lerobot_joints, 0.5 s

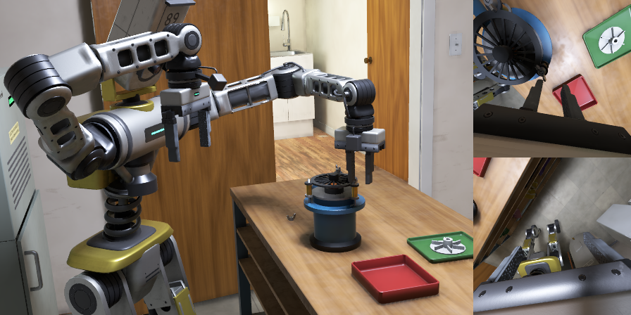R joints 144 48 -104 119 -47 97 -111, 295 -170 1224, 0 0 -100, 0 -100 0, 110. L joints 105 39 -103 79 -78 89 119, 524 231 1061, 0 0 -100, 99 -16 0, 34. Torso joints 461. Base. Camera 894 -1154 1497, -44 86 -25, 90 44 -6
{"right_j1.pos": 143.5, "right_j2.pos": 48.2, "right_j3.pos": -104.0, "right_j4.pos": 119.0, "right_j5.pos": -46.6, "right_j6.pos": 97.0, "right_j7.pos": -110.9, "right_grip.pos": 100, "left_j1.pos": 104.9, "left_j2.pos": 38.8, "left_j3.pos": -103.4, "left_j4.pos": 78.7, "left_j5.pos": -78.0, "left_j6.pos": 88.7, "left_j7.pos": 119.5, "left_grip.pos": 31, "t1.pos": 461.2, "forward.pos": 0.0, "left.pos": 0.0, "turn_left.pos": 0.0}

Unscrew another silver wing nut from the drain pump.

{"right_j1.pos": 143.6, "right_j2.pos": 48.1, "right_j3.pos": -104.0, "right_j4.pos": 119.0, "right_j5.pos": -46.6, "right_j6.pos": 97.0, "right_j7.pos": -110.8, "right_grip.pos": 100, "left_j1.pos": 104.2, "left_j2.pos": 40.4, "left_j3.pos": -103.2, "left_j4.pos": 73.4, "left_j5.pos": -78.5, "left_j6.pos": 89.2, "left_j7.pos": 112.7, "left_grip.pos": 30, "t1.pos": 461.2, "forward.pos": 0.0, "left.pos": -0.1, "turn_left.pos": 0.0}
